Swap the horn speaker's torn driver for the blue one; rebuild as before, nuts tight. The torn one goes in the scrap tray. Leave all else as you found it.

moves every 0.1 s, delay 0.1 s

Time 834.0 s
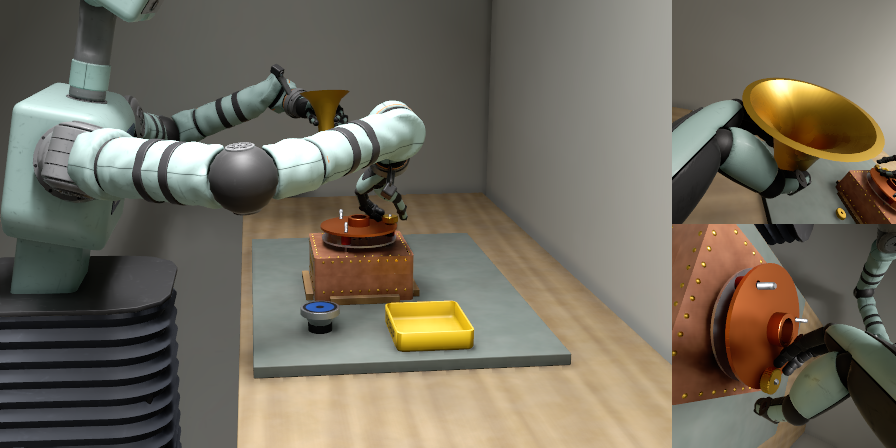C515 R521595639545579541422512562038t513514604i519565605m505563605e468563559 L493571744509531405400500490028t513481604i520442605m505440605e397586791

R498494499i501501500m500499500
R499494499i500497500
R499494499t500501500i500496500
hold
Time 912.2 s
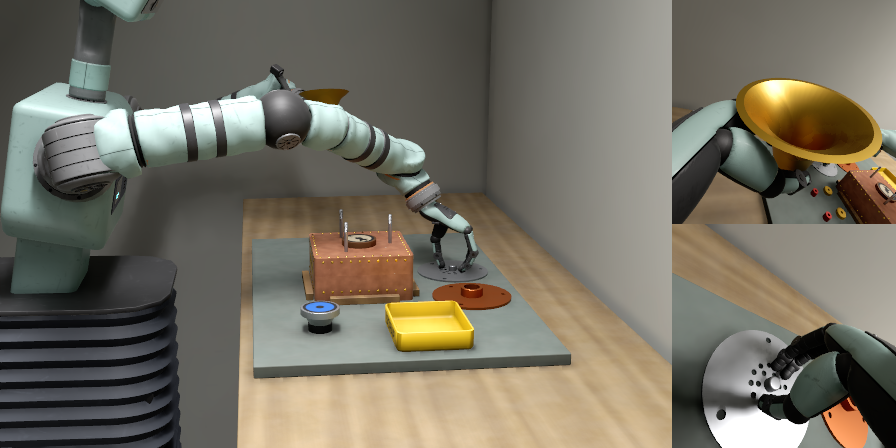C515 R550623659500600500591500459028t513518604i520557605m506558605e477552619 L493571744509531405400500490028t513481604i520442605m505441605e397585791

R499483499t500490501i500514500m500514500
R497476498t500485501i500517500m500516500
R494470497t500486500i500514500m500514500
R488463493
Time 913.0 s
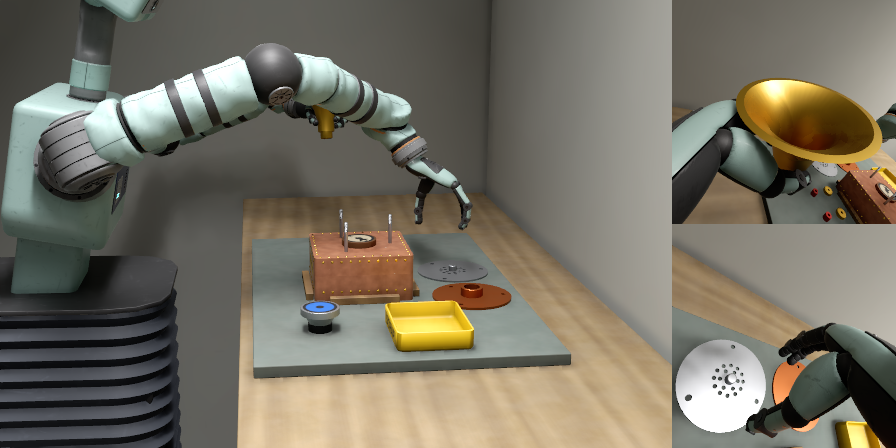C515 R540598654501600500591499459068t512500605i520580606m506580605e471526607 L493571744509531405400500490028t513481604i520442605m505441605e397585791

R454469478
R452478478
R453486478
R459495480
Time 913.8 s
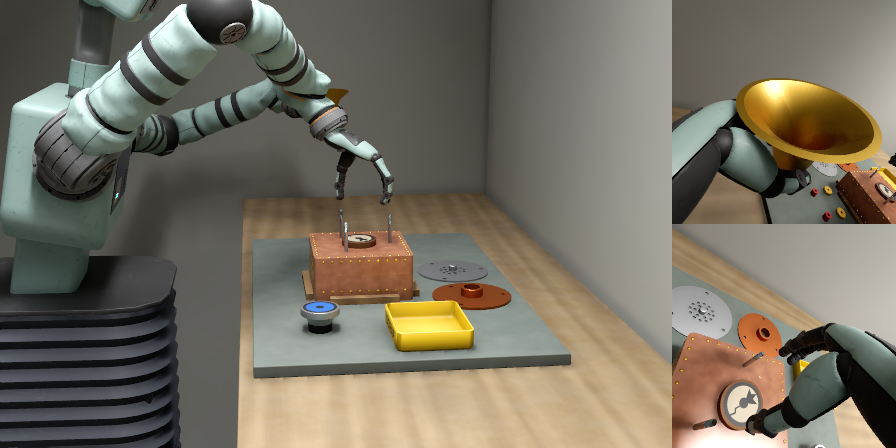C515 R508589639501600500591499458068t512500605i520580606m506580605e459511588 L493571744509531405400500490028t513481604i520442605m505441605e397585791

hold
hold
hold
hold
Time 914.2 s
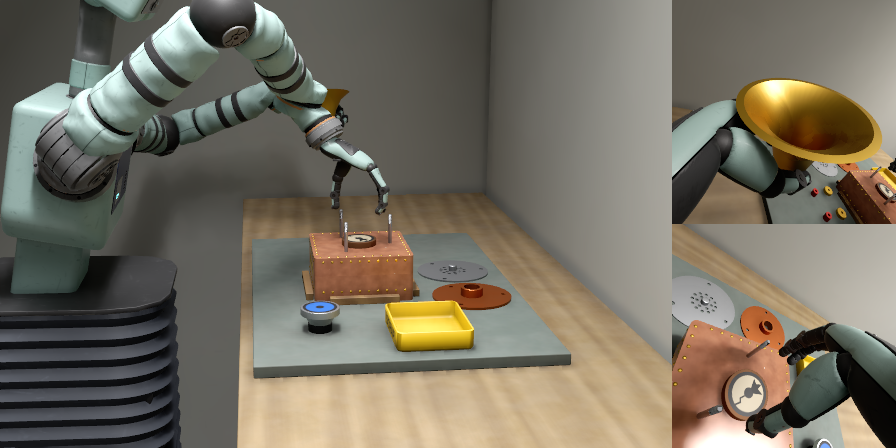C515 R507591639500600500591500458068t512500605i520580606m506580605e460511588 L493571744509531405400500490028t513481604i520442605m505441605e397585791

R499506498
R499514498
R500518499
R500520499
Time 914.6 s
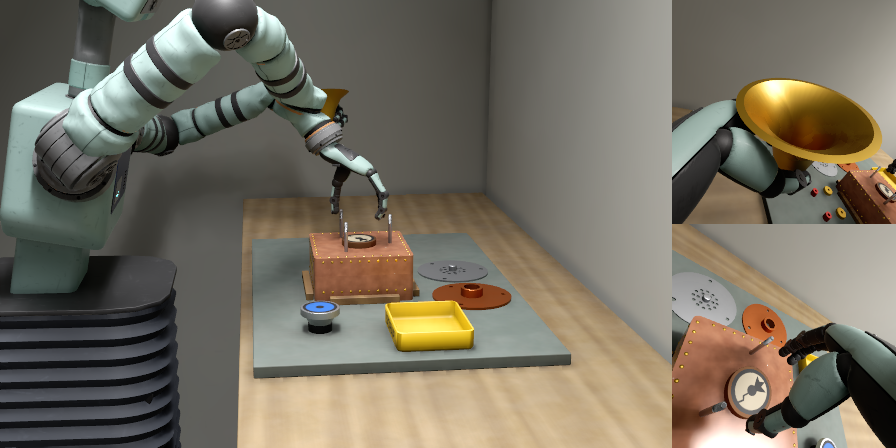C515 R507595639500600500591500458068t512500605i520580606m506580605e462514589 L493571744509531405400500490028t513481604i520442605m505441605e397585791

R499518498
R499515498501500500500
R499510499
R499506499t500502500i500498500m500498500
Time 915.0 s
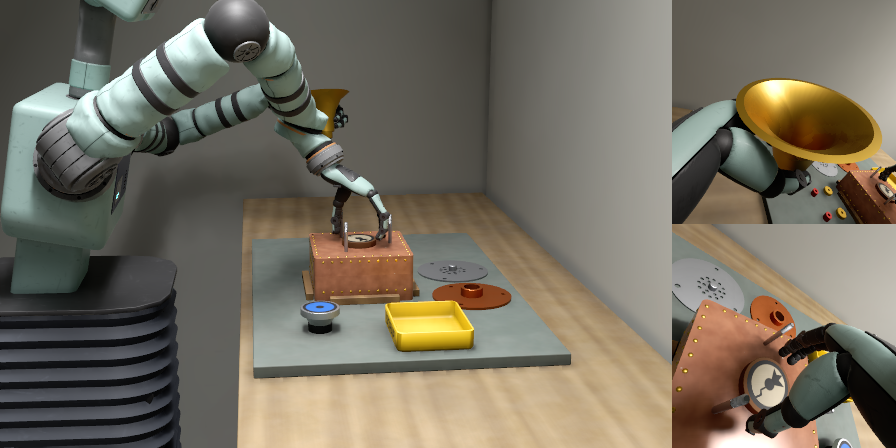C515 R508604638500600500591500458068t512500605i520580606m506580605e465518590 L493571744509531405400500490028t513481604i520442605m505441605e397585791

R499503499t500505500i500496500m500495500
Ri500496500
Rt500504500i500496500m500495500 Lt500487497
Rt500504500i500496500m500495500
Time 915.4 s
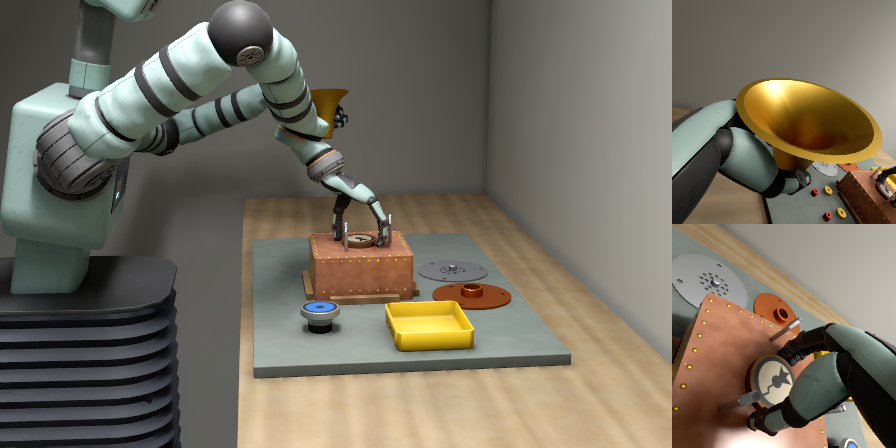C515 R508605638500600500591500458060t513504605i520576606m506576605e465518590 L493571744509531405400500490028t513481604i520442605m505441605e397585791

Rt500504500i500496500m500495500
Rt500504500i500496500m500495500
Rt500499500i500501500m500495500
Rt500504500i499498500m500498500
Rt501516499i499493500m499494499
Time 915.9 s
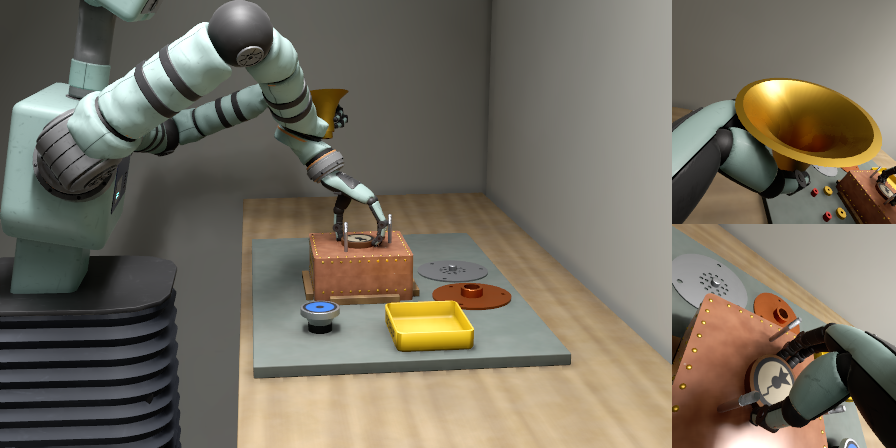C515 R508605638500600500591500458055t513505605i520573605m506572605e465518590 L493571744509531405400500490028t512481604i520442605m505440605e397585791

Rt502526496i499487499m499489498
Rt502528495i499486499m499487497
Rt502528494i499485498m500485497
Ri499484498
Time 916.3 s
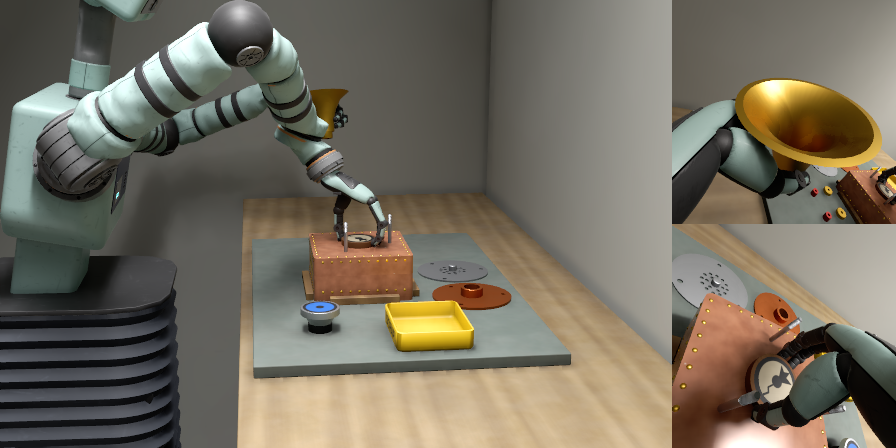C515 R508605639500600500591500458050t513509605i520572605m505572605e465518590 L493571744509531405400500490028t512481604i520442605m505440605e397585791

Rt501528494
hold
hold
R499492499 Lt502487497
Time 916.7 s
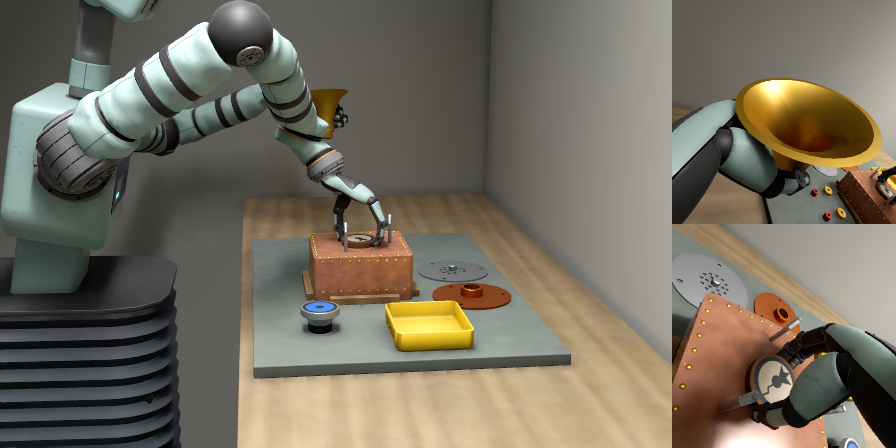C515 R508605638500600500591500458050t512509604i521571605m505571605e465518590 L493571744509531405400500490028t512481604i520442605m505440605e397585791

R499484499
R498478499
R498475498
R499474498
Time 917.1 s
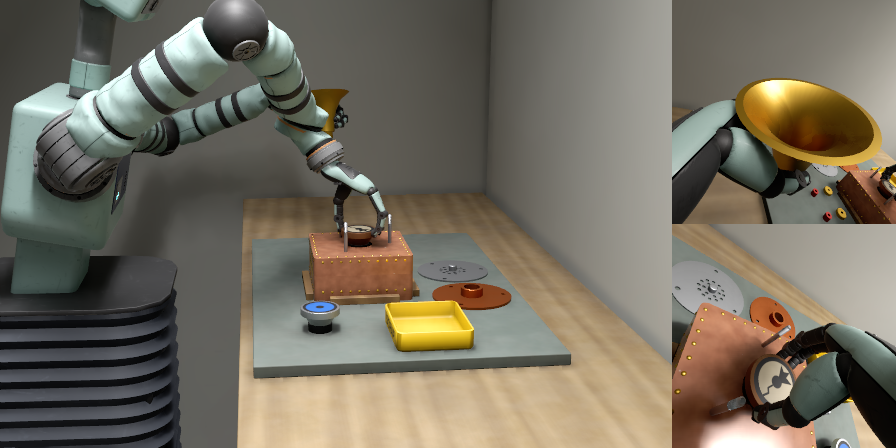C515 R508598638500600500591500458050t512508604i521571605m505571605e462514588 L493571744509531405400500490028t513481604i520442605m505440605e397585791

R499473499
R499473499
R500475498
R503479490
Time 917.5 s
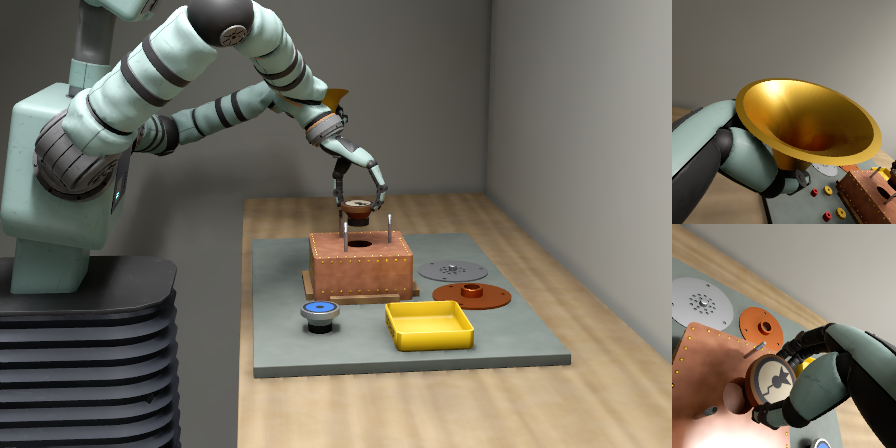C515 R508587638500600500591500458050t512508604i521571605m505571605e458509586 L493571744509531405400500490028t513481604i520442605m505440605e397585791

R507484479500501500500
R512491465500502500500
R516497455500503500500
R519502448500503500500
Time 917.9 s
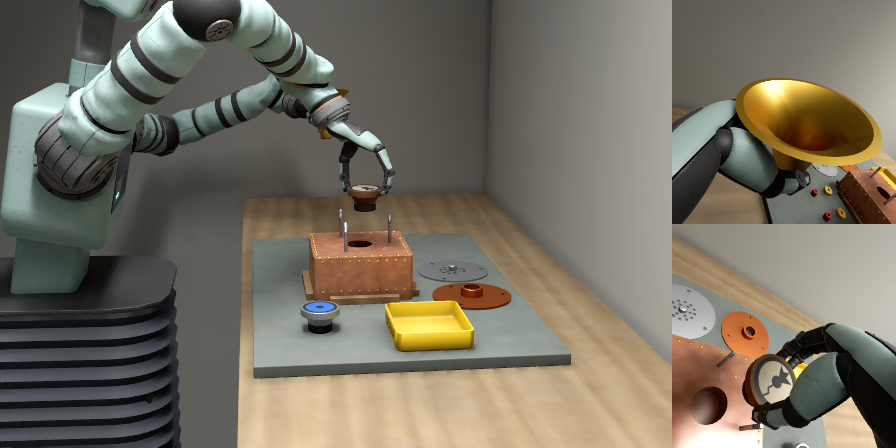C515 R512582627500600501590501456050t512508604i521571605m505571605e454510575 L493571744509531405400500490028t513481604i520442605m505440605e397585791

R521507445499504500500
R522512444499504499500e499521470
R521516445500503499500e500525470
R520522447500503500500e501526474
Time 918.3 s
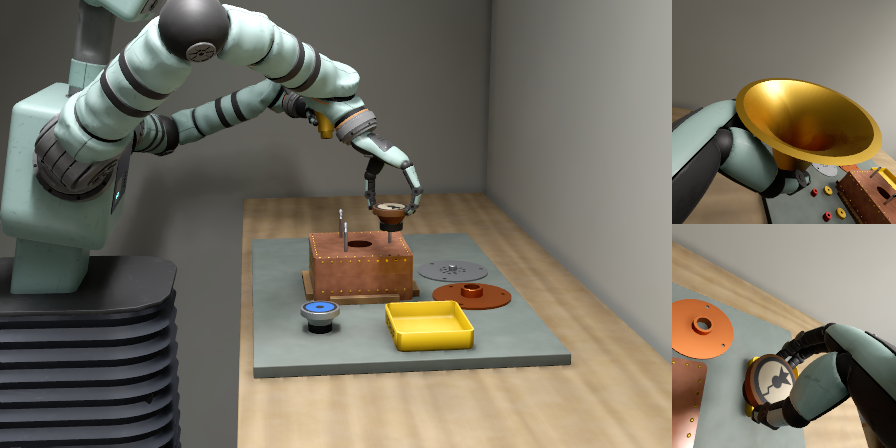C515 R523587604500600500587500451050t512508604i521571605m505571605e453519561 L493571744509531405400500490028t513481604i520442605m505440605e397585791

R518527451500504500500e503527479
R514530460500504499500e505525486
R510531472
R505527485499501499500
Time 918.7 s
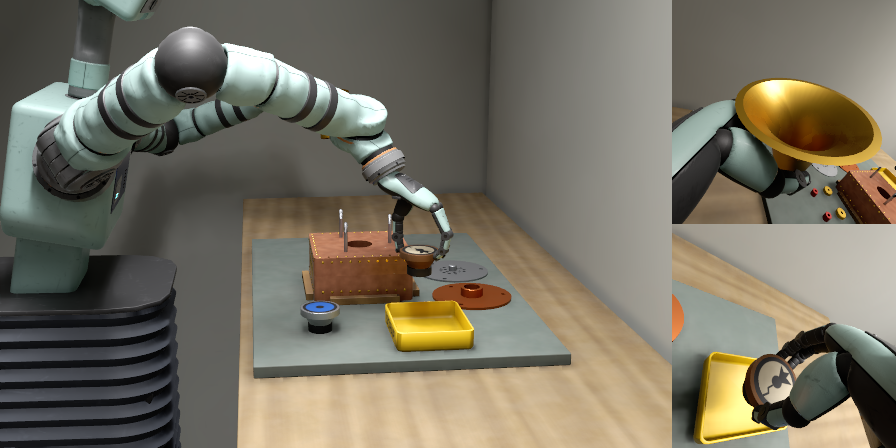C515 R530600584499600501585501447050t512508604i521571605m505571605e454529554 L493572744509531405400500490028t513481604i520442605m505440605e397585791

R501520494
R499511498500501500500
R499502500
hold
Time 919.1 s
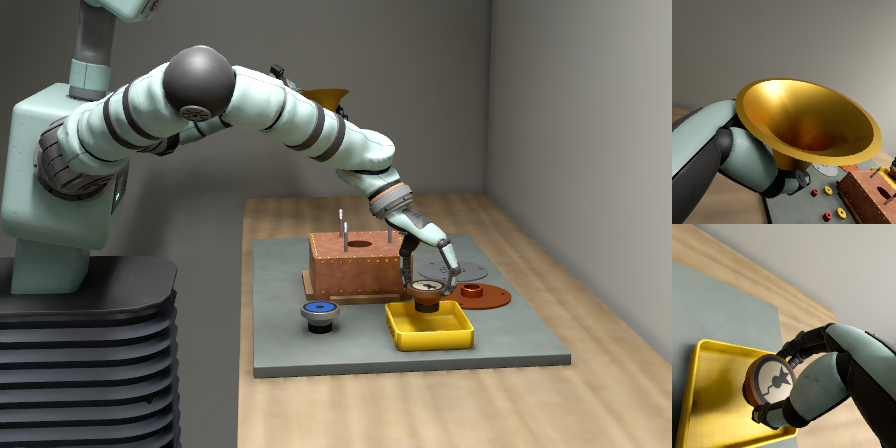C515 R532608581499600500584500446050t512508604i521571605m505571605e456532554 L493571744509531405400500490028t513481604i520442605m505440605e397585791

hold
R499505499500500499500
R499512499
R500515498
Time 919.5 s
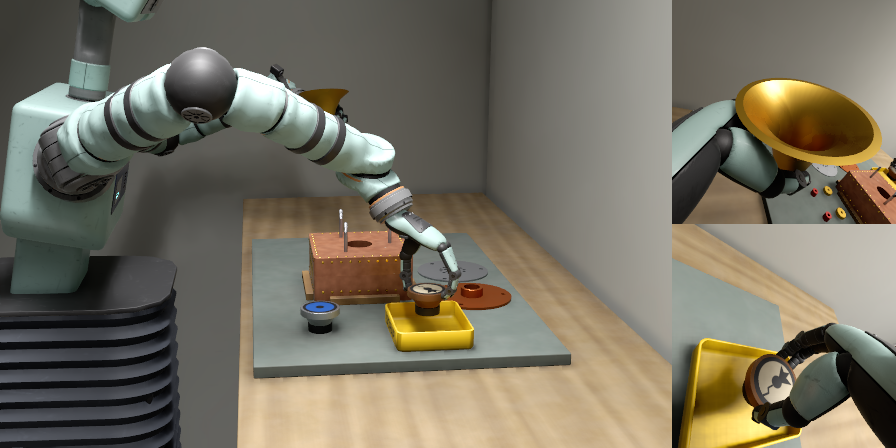C515 R532610581500600500584500446050t512508604i521571605m505571605e457533555 L493571744509531405400500490028t513481604i520442605m505440605e397585791

R500514498
R499510499
R499506500t502522497i498489499m500489498
R498503500t501507500i499496500m500496500 Lt503487497
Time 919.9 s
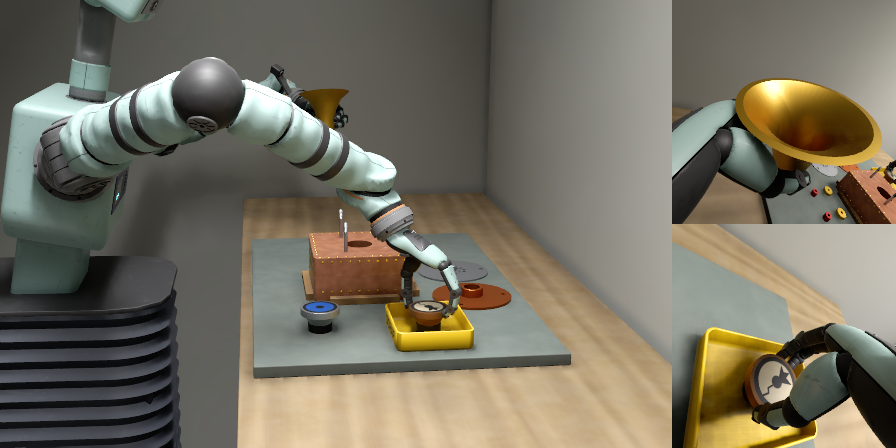C515 R532616581500600500584500446050t512508605i521571605m505571605e458535555 L493571744509531405400500490028t513481604i520442605m505440605e397585791

Rt500499500i500501500m500501500
Rt500499500
Rt500499500i500502500m500502500
Rt500498500i500502500m500502500
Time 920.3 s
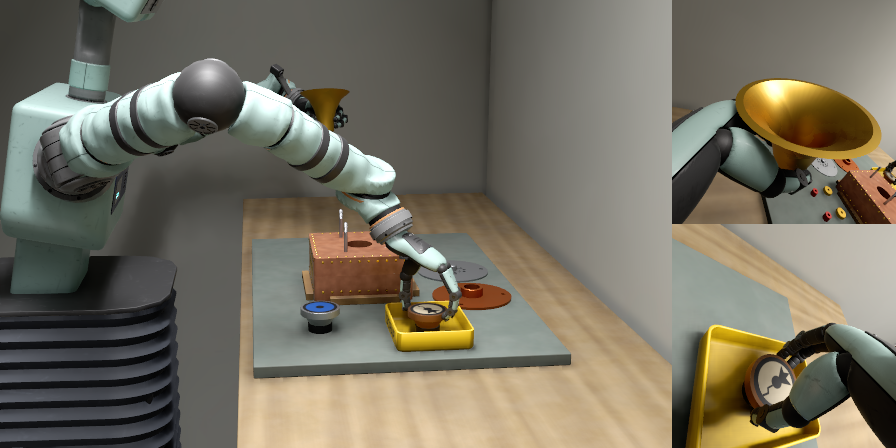C515 R532616581500600500584500446055t512506605i521573605m505573605e459536555 L493571744509531405400500490028t514481604i520441605m505441605e397585791

Rt500494500i500506500m500506500
R499498499t500493500m500506500
Rt500496500i500502500m500503500
R499497499t500497500i499502500m500502500 Lt500487497m500506498
R499491499
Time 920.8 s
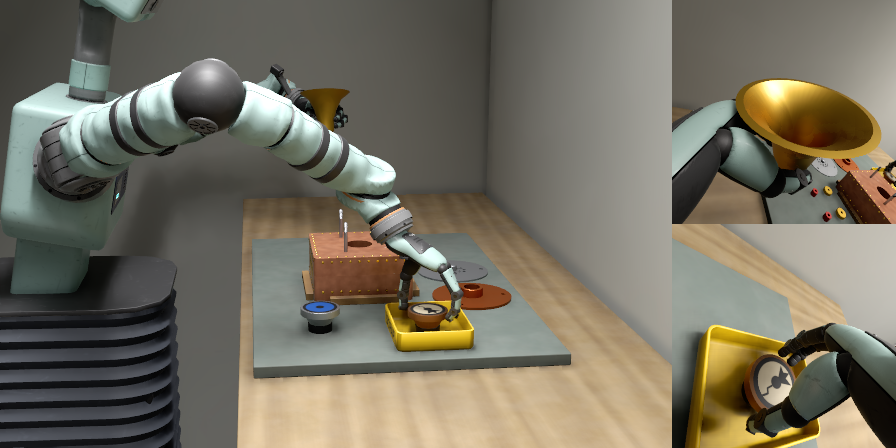C515 R532616581500600500584500446066t512500605i521578605m505579605e458535555 L493571744509531405400500490028t514481604i520441605m505441605e397585791

R497485500t500499500
R490483501500499500500
R482485502500498500500
R470489504500497500500
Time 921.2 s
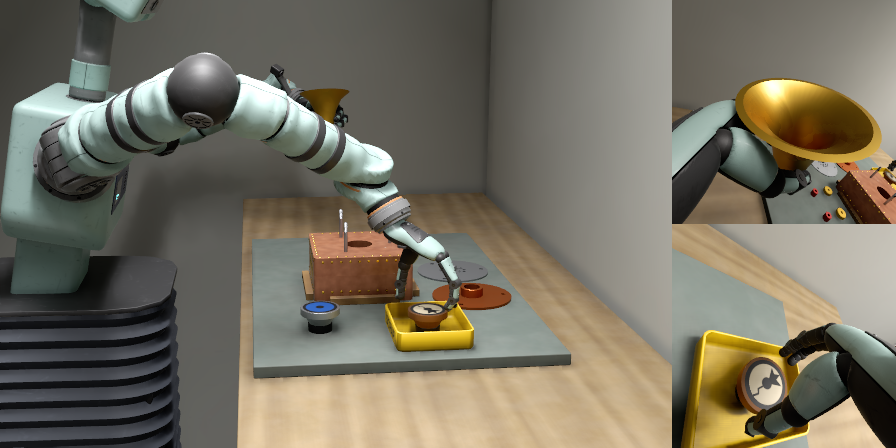C515 R529610581500600500585500447069t512498605i520580605m505579605e454532552 L493571744509531405400500490028t513481604i520441605m506440605e397585791

R460493506500496500500
R452497508500495501500
R447499508500495501500e475504479
R450501508500496500500
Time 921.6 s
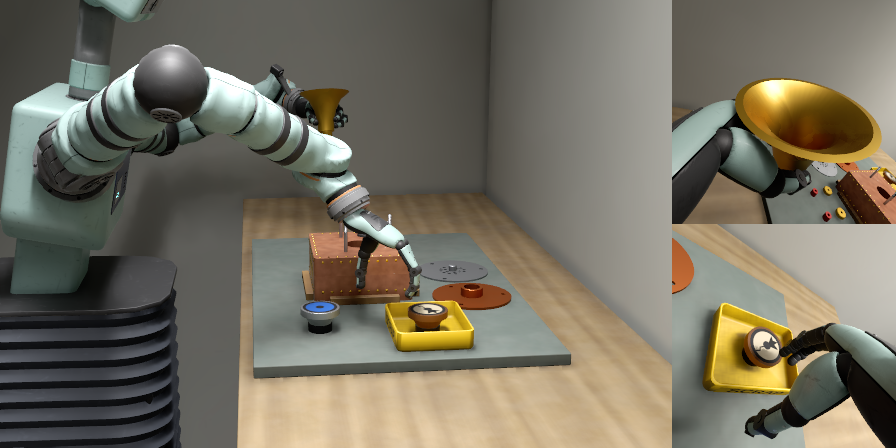C515 R511608584501600500588499453069t512498605i520580605m505579605e443532544 L493571744509531405400500490028t513481604i520441605m506440605e397585791

R457502506500496501500
R467502505500497501500
R476502504501498501500
R486501502
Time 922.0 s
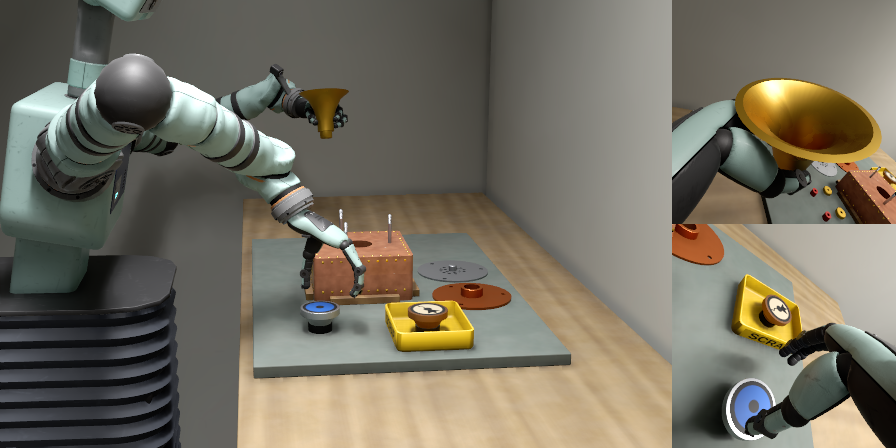C515 R494609587501600500590499457069t512498605i520580605m505579605e437534539 L493571744509531405400500490028t513481604i520441605m506440605e397585791

hold
hold
hold
R499505499499499500500
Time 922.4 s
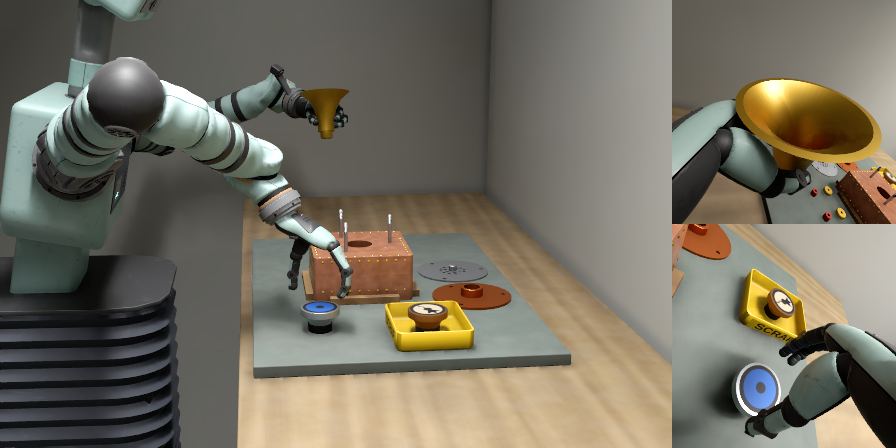C515 R492610587500600501591500458069t512498605i520580605m505579605e436534538 L493571744509531405400500490028t513481604i520441605m506440605e397585791

R499512498
R500513499
R500511499e507506501
R499508499e505507500
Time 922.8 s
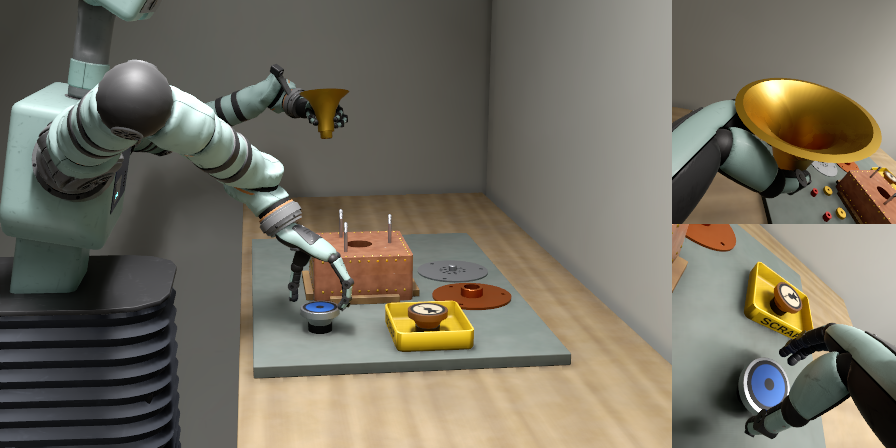C515 R493615587500600499591500459069t512498605i520580605m505579605e439536539 L493571744509531405400500490028t513481604i520441605m506440605e397585791

R499505499t501502500i500497500m500497500
R499502499t501504500i500495500m500495500
Ri500495500m500495500
Rt500504500i500495500m500495500
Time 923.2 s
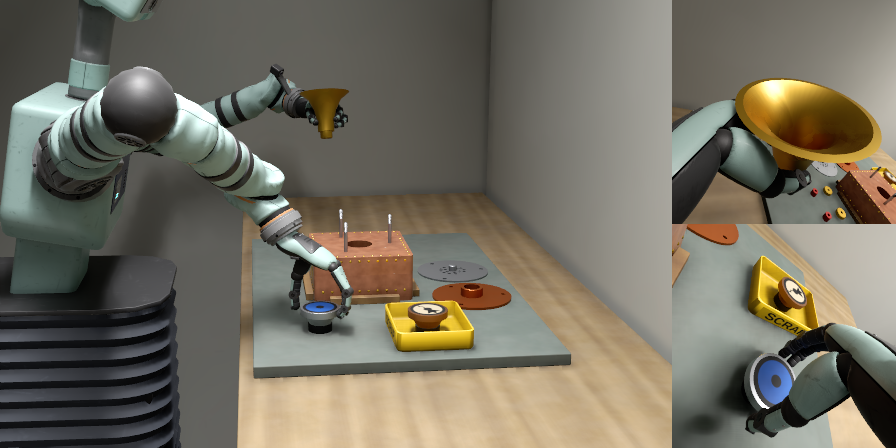C515 R493617587500600500591500459061t513502605i520576605m505575605e440537539 L493571744509531405400500490028t513481604i520441605m506440605e397585791

Rt500504500i500495500m500495500
Rt500504500i500495500m500495500
Rt500504500i500499500m500495500
Rt500499500i500501500m500498500
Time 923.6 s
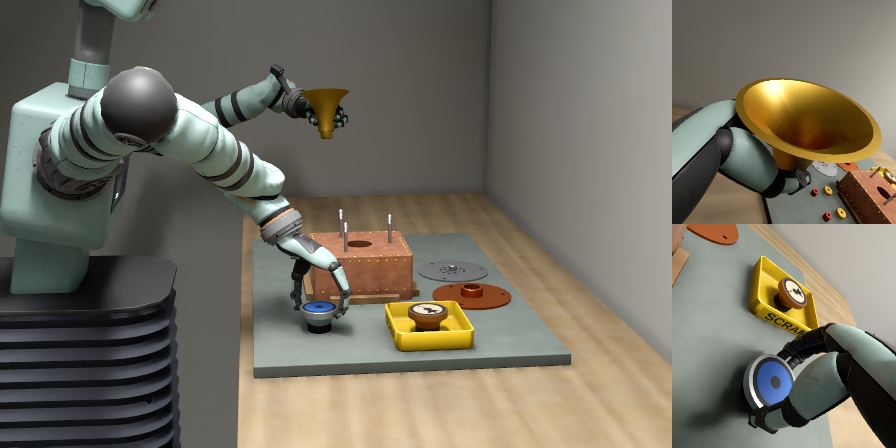C515 R493617587500600500591500459054t513505605i520572605m505570605e440537539 L493571744509531405400500490028t513481604i520441605m506440605e397585791

Rt500509500i500495500m500496499
Rt501521498i499489499m500491498
Rt501529496i499486499m500487497
hold
Rt502529495i499485498m500485497
Rt502528495
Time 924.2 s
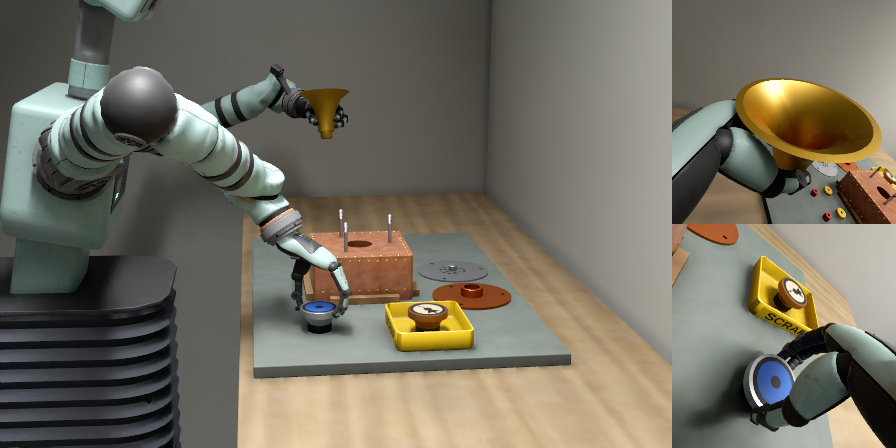C515 R493617587500600500591500459050t513507605i520570605m505569605e440537539 L493571744509531405400500490028t513481604i520441605m506440605e397585791

hold
R499498500
R499495500
R499491500
R499486500
R499481501
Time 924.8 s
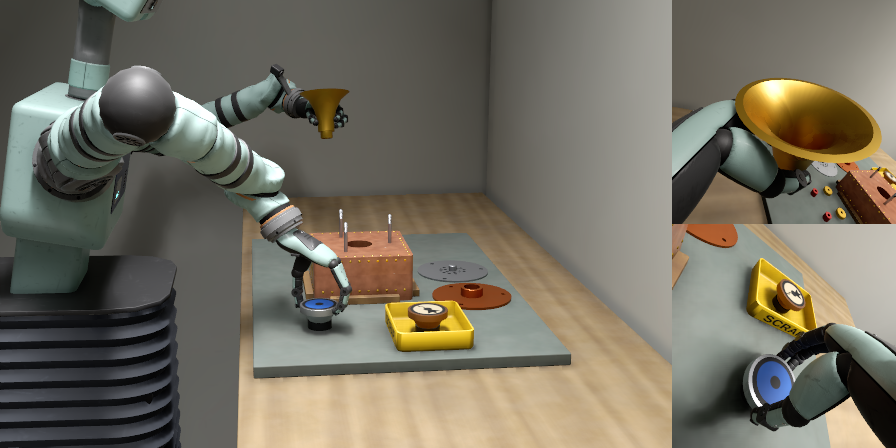C515 R493615587500600500591500459050t513507605i520570605m505569605e438536538 L493571744509531405400500490028t513481604i520441605m506440605e397585791

R500473504
R501465509
R504459518
R508456528
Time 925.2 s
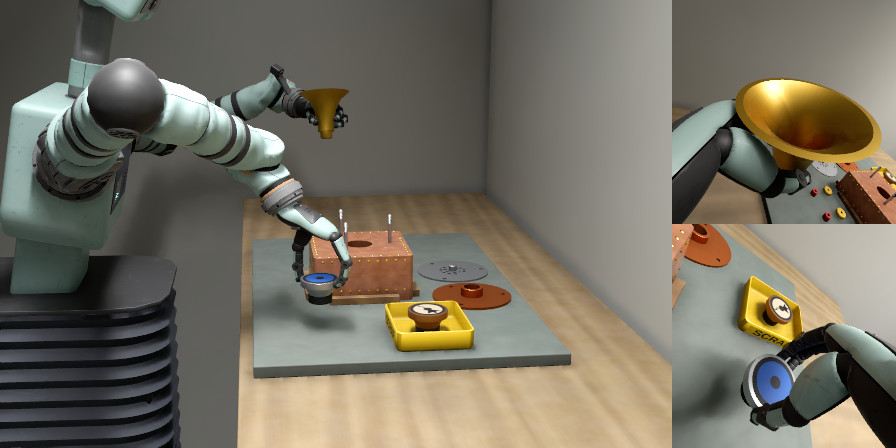C515 R493602590500600500591500459050t513507605i520570605m505569605e437532539 L493571744509531405400500490028t513481604i520441605m506440605e397585791

R512459537e523473529
R513465544
R514471549
R515478551
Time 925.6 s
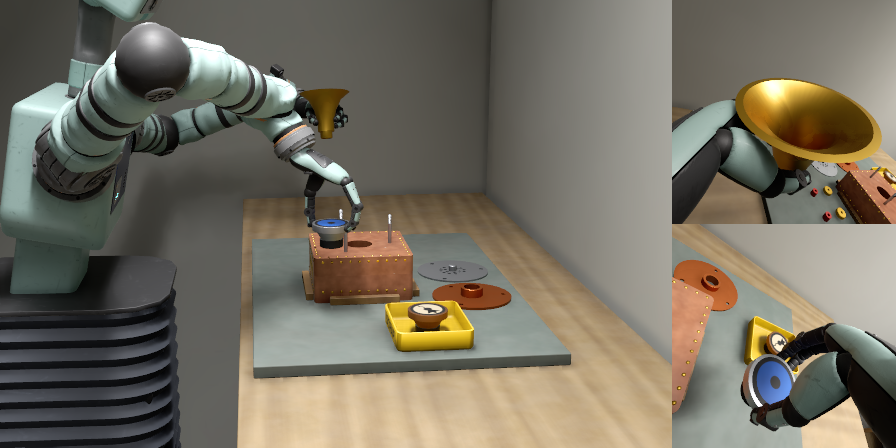C515 R499586608500600499591500458050t513507605i520570605m505569605e448520555 L493571744509531405400500490028t513481604i520441605m506440605e397585791

R515486550
R514492547
R512497540500500499500
R509502531t503529495
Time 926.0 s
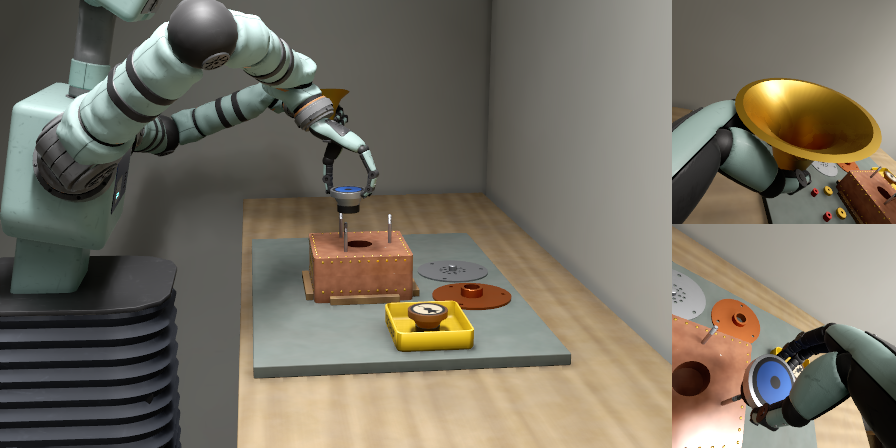C515 R505581630500600499591500458050t513507605i520570605m505569605e459516574 L493572744509531405400500490028t513481604i520441605m506440605e397585791

R506510520
R503517510
R501524503
R500527500
